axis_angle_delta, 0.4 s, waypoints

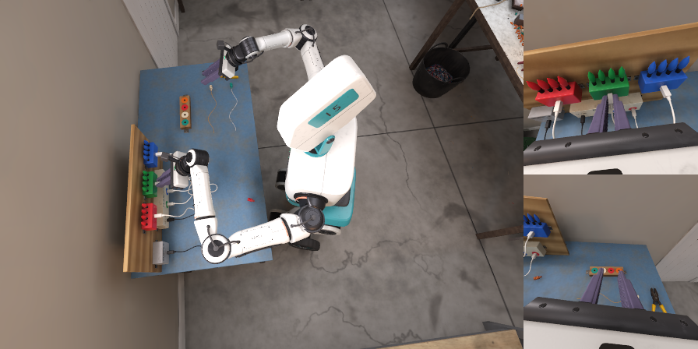R 557 -293 1025, 76 13 -64, 16 -99 0, 34. L 625 180 960, 70 23 -68, 31 -95 0, 12. Base. Camera 154 432 1949, 8 -34 -94, -98 -19 -2

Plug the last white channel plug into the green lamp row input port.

right position: 0.0 0.0 0.0
left position: 0.1 0.0 -0.1; rotation: -0.19 -0.76 -0.62 0.1; gripper: 3.4
base: 0.0 0.0 0.0
